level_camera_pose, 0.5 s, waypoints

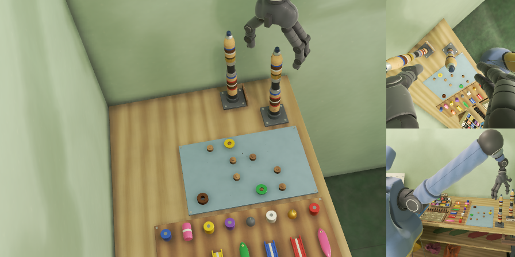R 124 931 937, 2 100 0, 83 -2 -56, 122, tips 0 -75 177, 15 69 178, -15 70 178. Base. Camera 1220, -9 80 60, 99 11 0
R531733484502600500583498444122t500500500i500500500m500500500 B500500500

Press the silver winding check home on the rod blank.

R531733484502600499583498444086t500516499i500475498m500477500
